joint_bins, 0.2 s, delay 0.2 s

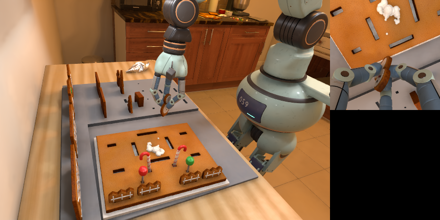R joints -2 28 111 10 31 49, 480 39 127, 9 10 -99, 57 -82 -3, 5, tips 0 -14 146, 7 6 144, -7 6 144. Torso joints 311. Base. Camera 706 514 447, -36 -75 -55, -92 37 10

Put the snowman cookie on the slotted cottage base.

106 129 136 114 114 202 0 128 128 128 128 128 128 128 128 128 128 128 128 128
